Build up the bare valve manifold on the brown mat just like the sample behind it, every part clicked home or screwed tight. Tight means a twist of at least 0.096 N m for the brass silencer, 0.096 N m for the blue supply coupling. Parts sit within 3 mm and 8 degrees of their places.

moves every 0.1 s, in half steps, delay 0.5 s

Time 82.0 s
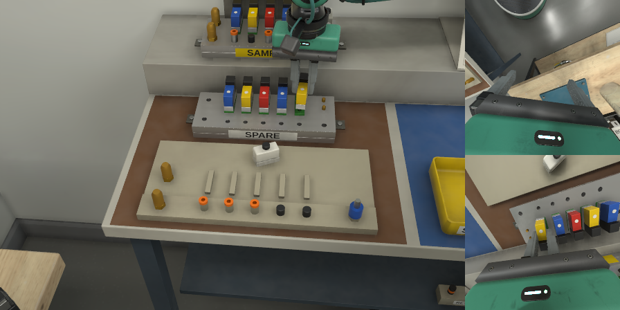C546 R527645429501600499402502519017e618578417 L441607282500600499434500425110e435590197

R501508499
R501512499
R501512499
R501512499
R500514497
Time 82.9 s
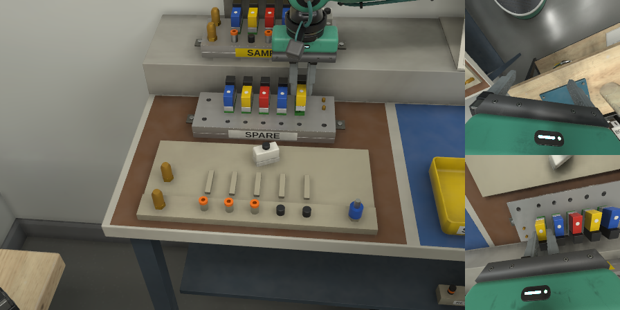C546 R527647430501600500401501511017e618579417 L441607282500600499434500425110e435590197

hold
R503506497
R503496497e494492500
hold
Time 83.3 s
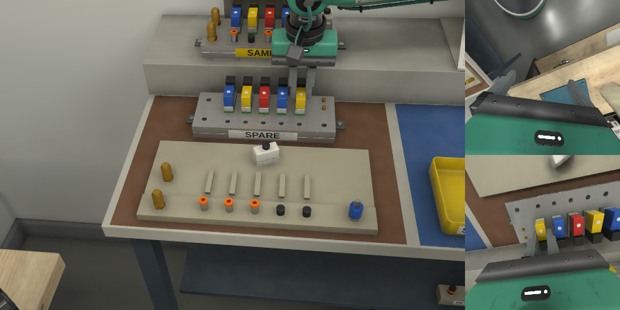C546 R526649430501600500401501511017e617580417 L441607282500600500434500425110e435590197

R503494497
hold
hold
R503496497500500500514
R503496497500500500506
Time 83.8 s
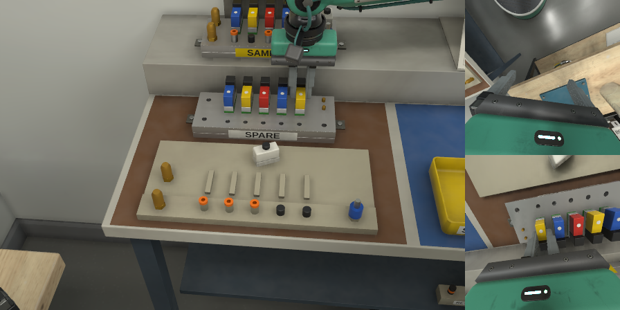C546 R526649430501600500401501511017e617580417 L440607282500600499434500425110e435590197

hold
hold
R501496499
R501490499
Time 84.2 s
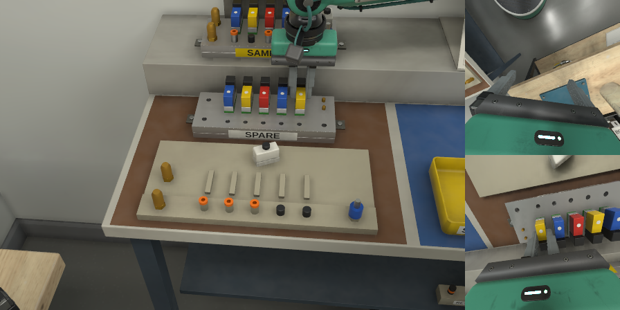C546 R526649430501600500401501511017e617579417 L441607282500600499434500425110e435589197

R501478499
R501466499
R501458496500502500510
R495466488500512500500
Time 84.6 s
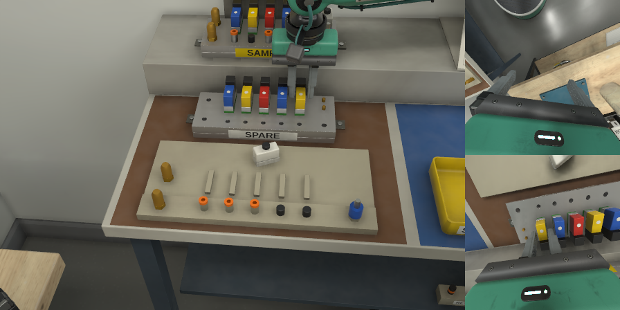C546 R527649430501600500401501511023e618579417 L441607282500600499434500425110e435589197

R487482475499524499500
R473492455500548500500
R463496436500570500500
R455500421500584500500
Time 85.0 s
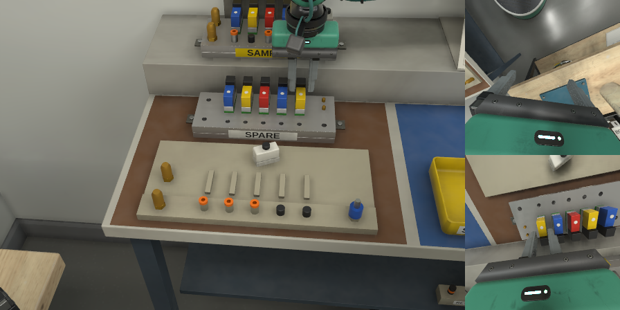C546 R527643430501600500401501511023e618578417 L441607282500600499434500425110e435589197

R452506412500592500500e443506498
R452520415500590500500e442506497
R459534426500580500500
R471532448500558500500
